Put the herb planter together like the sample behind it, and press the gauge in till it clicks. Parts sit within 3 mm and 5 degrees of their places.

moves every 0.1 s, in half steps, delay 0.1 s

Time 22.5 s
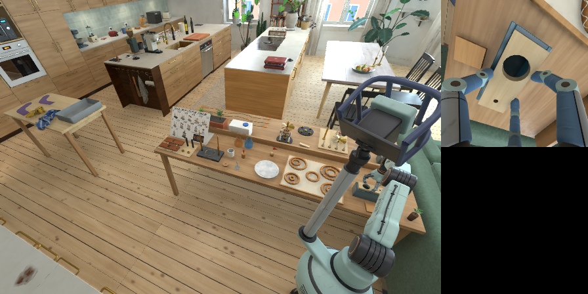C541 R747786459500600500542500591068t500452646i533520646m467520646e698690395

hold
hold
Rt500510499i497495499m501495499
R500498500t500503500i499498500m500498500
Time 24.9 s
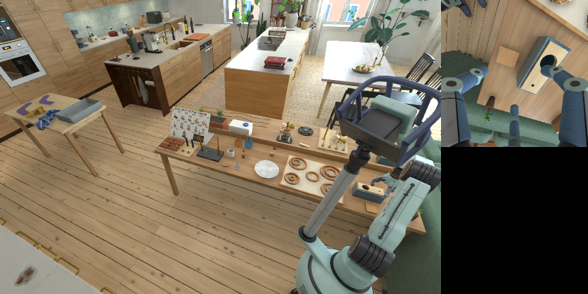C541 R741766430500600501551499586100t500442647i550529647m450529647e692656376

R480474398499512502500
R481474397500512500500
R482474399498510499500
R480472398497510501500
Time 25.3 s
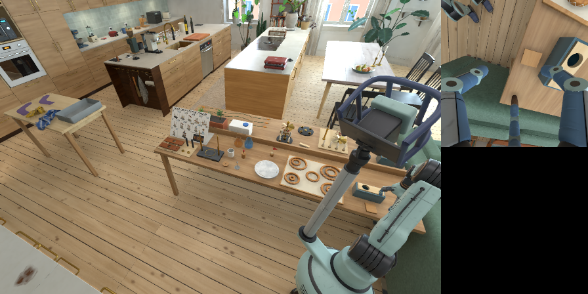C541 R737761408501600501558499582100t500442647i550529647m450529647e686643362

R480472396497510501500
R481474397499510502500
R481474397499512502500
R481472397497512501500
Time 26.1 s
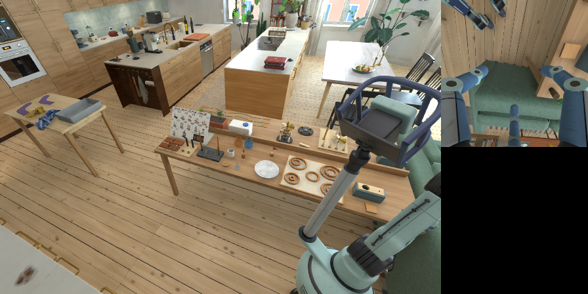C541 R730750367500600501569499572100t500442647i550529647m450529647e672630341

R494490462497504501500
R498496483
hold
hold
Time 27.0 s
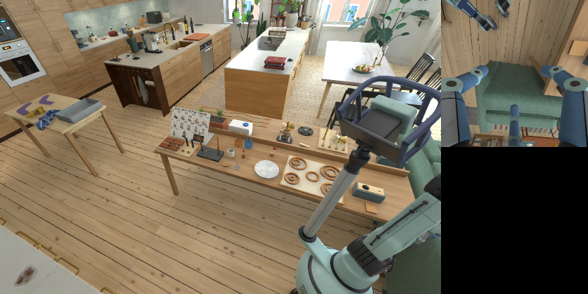C541 R729748360500600500571500571100t500442647i550529647m450529647e668628338

B499505520
B499507527
B498508533
B498509539
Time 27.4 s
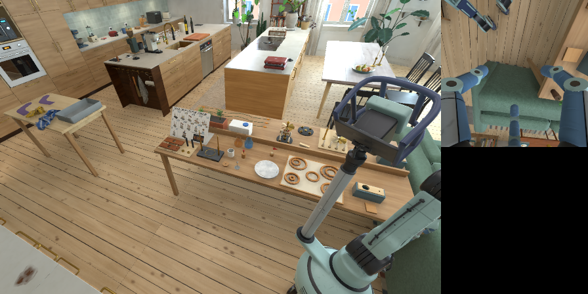C541 R725748366500600500566500575100t500442647i550529647m450529647e666628341

B498510544
B497511549
B497512554
B497514558
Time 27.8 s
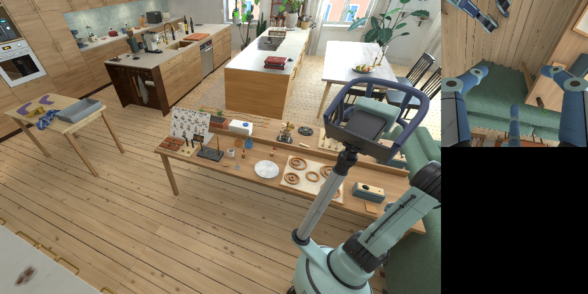C541 R717748380500600500556500583100t500442647i550529647m450529647e661628347

B496515564
B496515567
B496516570
B496517573
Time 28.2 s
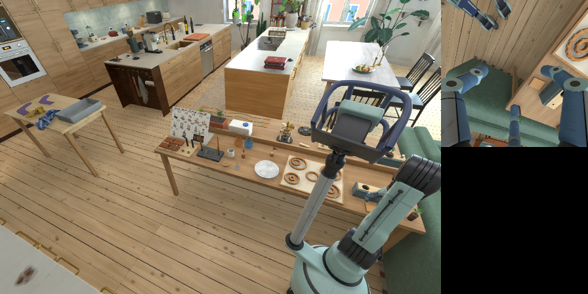C541 R699748400500600499536500593100t500442647i550529647m450529647e651628356

B495518576
B495518579
B495519582
B495519582
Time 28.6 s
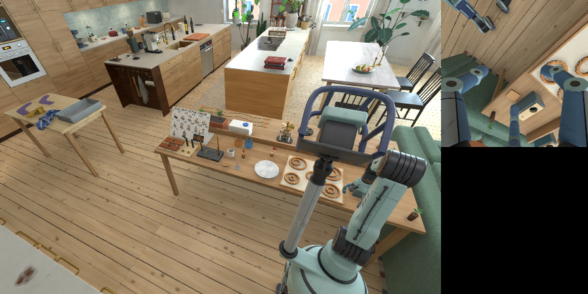C541 R679748415500600499517501599100t500442647i550529647m450529647e642628362

B495519584
B495519585
B495520585
B494520586
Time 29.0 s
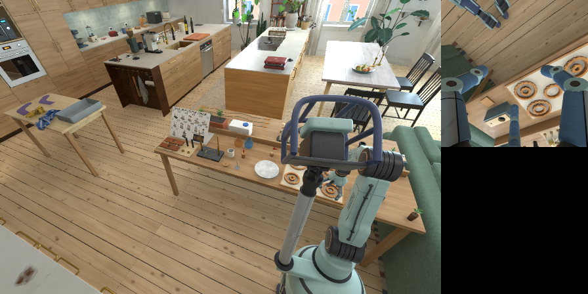C541 R650748427500600499491501600100t500442647i550529647m450529647e628628366

B494519584
B495519581
B495519581
R500500500 B496518579
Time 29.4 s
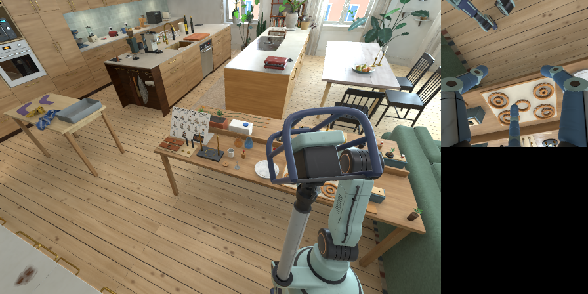C541 R619748431500600500466500594100t500442647i550529647m450529647e613628367

B496517576
B496517574
B495517572
B496516567
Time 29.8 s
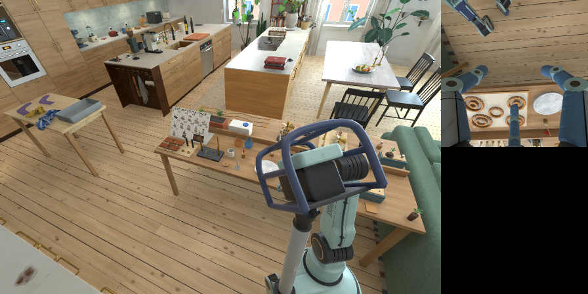C541 R587748427500600500443501582100t500442647i550529647m450529647e596628363

B496514563
B497513558
B497513554
B497512549
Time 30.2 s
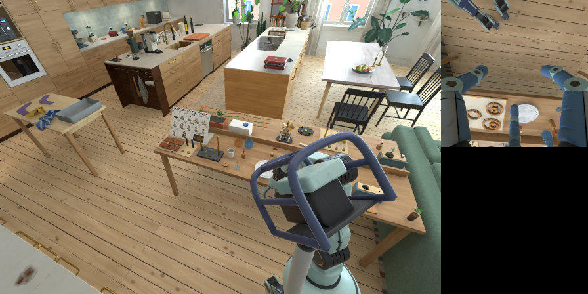C541 R567748420501600500430500571100t500442647i550529647m450529647e589628359

B498510545
B498509539
B498508533
B499506527
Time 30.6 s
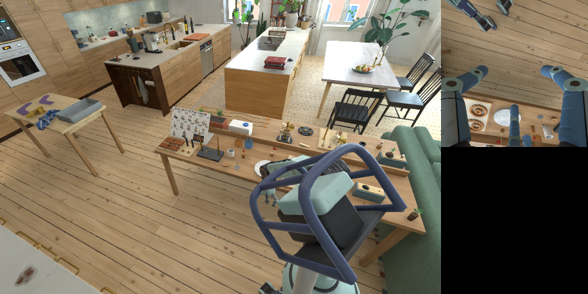C541 R552748412501600500420500560100t500442647i550529647m450529647e582628355

B499505522
B499504516
B499502510
hold
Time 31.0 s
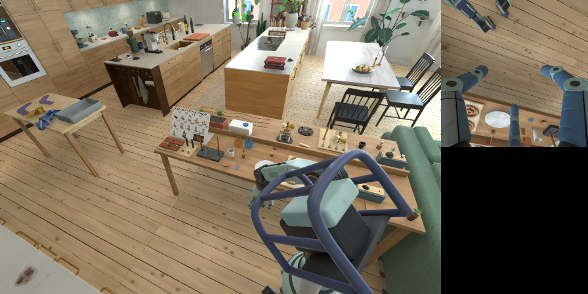C541 R545748408500600500416500555100t500442647i550529647m450529647e579628352

B502500501
B506501501
B509502502
B512502502
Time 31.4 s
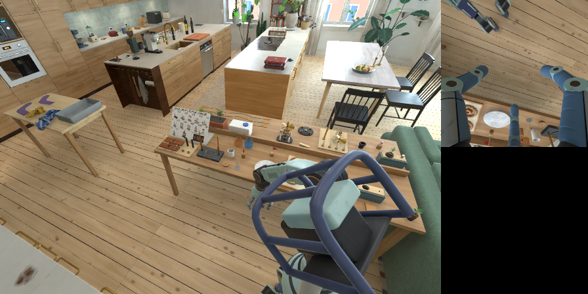C541 R544748408500600500416500554100t500442647i550529647m450529647e578628353

B516503503
B520503504
B523504505
B527505506
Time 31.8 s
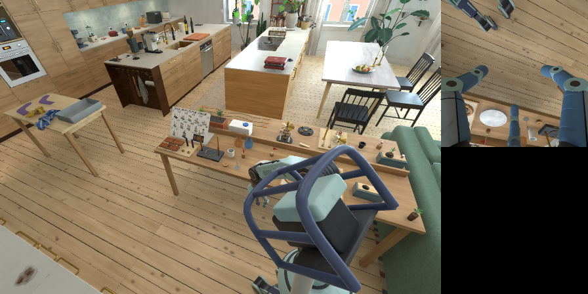C541 R538748412500600500415500553100t500442647i550529647m450529647e573628357

B530505507
B533505507
B536506508
B540507509
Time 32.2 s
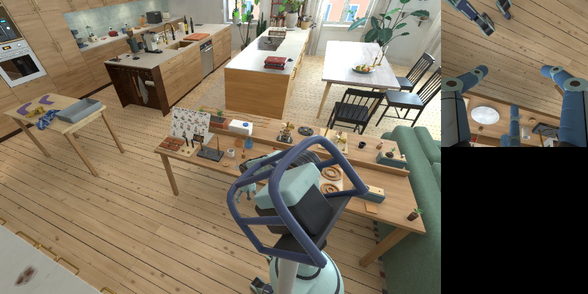C541 R527748420500600500414500552100t500442647i550529647m450529647e563628366

B542507509
B545508509
B548509510
B551509511
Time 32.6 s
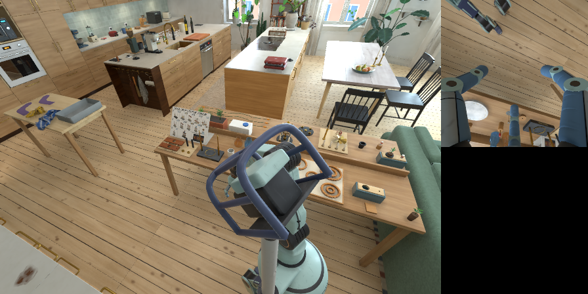C541 R511748431500600500413500549100t500442647i550529647m450529647e548628378

B553509511
B556509512
B558510513
B561511513
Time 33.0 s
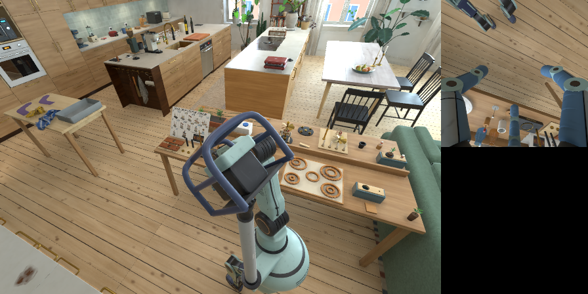C541 R487748445500600500411500546100t500442647i550529647m450529647e524628396

B563511513
B564511514
B567512515
B568512514
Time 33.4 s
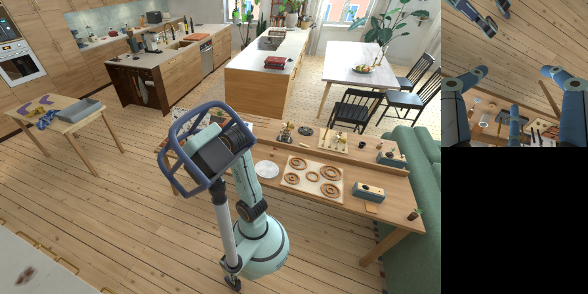C541 R465748458500600500409500543100t500442647i550529647m450529647e506628408

B569512514
B570512515
B571513516
B572513516
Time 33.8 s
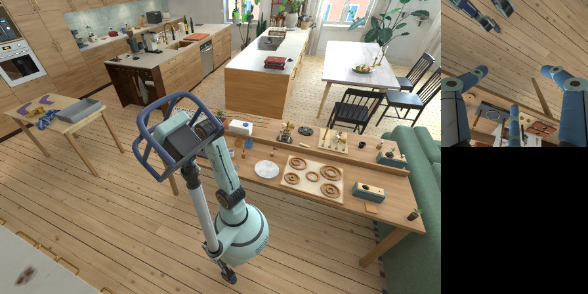C541 R436748473500600500408500538100t500442647i550529647m450529647e480628425

B573513515
B574513515
B575513516
B575513516
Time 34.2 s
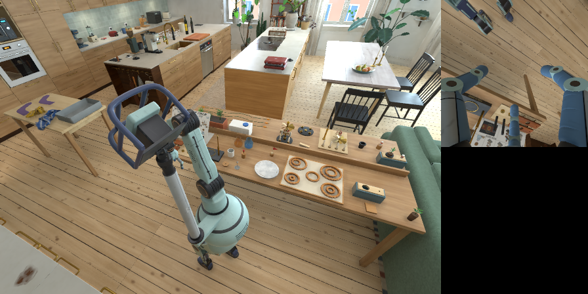C541 R406748488500600500406500534100t500442647i550529647m450529647e451628442

B575514516
B574513516
B574513516
B574513516
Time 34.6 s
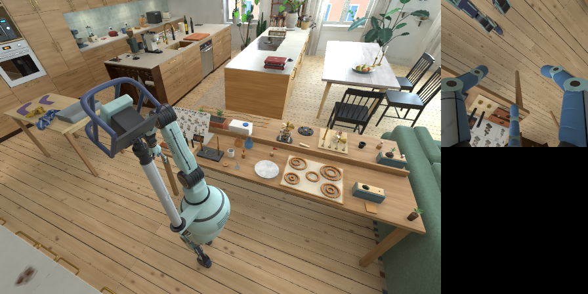C541 R370748502500600500404500529100t500442647i550529647m450529647e414628461

B573513516
B573513516
B570513515
B569512514
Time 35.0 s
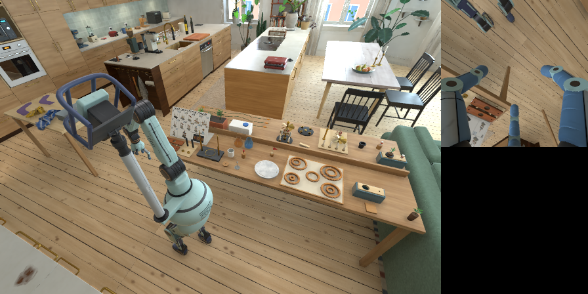C541 R337748513500600500403500524100t500442647i550529647m450529647e384628474

B569512515
B568512515
B566512514
B564511513
